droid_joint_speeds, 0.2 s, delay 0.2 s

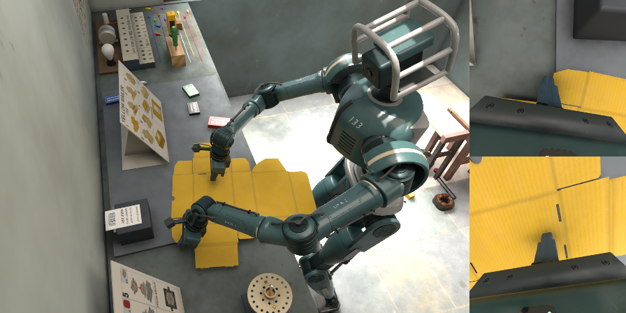R joints 62 17 -70 78 53 -88 55, 540 -61 28, 18 0 -98, 0 -100 0, 0. L joints 79 28 -98 63 71 -56 42, 654 211 26, 39 1 -92, 0 -100 -1, 0. Torso joints 430. Base. Camera 545 846 1148, -6 -67 -74, -100 7 2

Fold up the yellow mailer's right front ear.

[0.00, 0.00, 0.00, 0.00, 0.00, 0.00, 0.00, 1.00, -0.04, 0.17, 0.21, 0.08, 0.26, 0.12, -0.17, 1.00, 0.000, 0.000, 0.000, 0.00]
